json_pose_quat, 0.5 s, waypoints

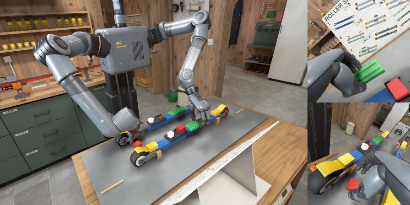R 420 -181 74, -24 -8 -97, -31 95 0, 54, tips 17 12 124, 27 82 125, 6 82 124, -13 41 66. L 576 75 128, 0 0 -100, -100 2 -1, 34, tips 16 -23 123, 26 -73 124, 6 -74 124, -13 -41 57. Base. Camera 1001 -462 576, -74 50 -45, 59 81 -6
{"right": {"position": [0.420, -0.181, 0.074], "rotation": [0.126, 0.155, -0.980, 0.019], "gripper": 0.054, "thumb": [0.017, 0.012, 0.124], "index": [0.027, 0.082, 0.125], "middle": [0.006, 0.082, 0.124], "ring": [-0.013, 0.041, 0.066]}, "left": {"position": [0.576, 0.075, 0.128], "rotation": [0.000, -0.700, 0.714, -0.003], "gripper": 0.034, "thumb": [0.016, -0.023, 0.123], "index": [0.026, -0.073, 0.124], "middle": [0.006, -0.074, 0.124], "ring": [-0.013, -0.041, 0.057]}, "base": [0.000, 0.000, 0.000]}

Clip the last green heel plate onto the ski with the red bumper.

{"right": {"position": [0.420, -0.180, 0.074], "rotation": [0.128, 0.150, -0.980, 0.020], "gripper": 0.055, "thumb": [0.017, 0.011, 0.124], "middle": [0.006, 0.083, 0.124]}, "left": {"position": [0.525, 0.149, 0.107], "rotation": [-0.002, -0.700, 0.714, -0.002], "gripper": 0.019, "thumb": [0.022, -0.059, 0.109], "index": [0.024, -0.052, 0.118], "middle": [0.006, -0.055, 0.117]}}
